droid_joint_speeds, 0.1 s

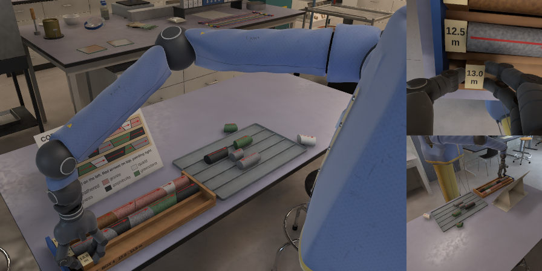R joints 89 -6 -114 77 -68 2 -76, 727 229 49, 2 -3 -100, -34 -94 3, 24, tips 0 -23 176, 15 23 177, -15 23 178. Torso joints 753. Base. Camera 102 650 857, 42 -75 -51, -87 -49 0

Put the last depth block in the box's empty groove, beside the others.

[0.00, 0.00, 0.00, 0.00, 0.00, 0.00, 0.00, 0.85, 0.000, -0.067, 0.021, 0.000, 0.060, 0.015, 0.000, 0.060, 0.015, 0.000, 0.000, 0.000, 0.00]
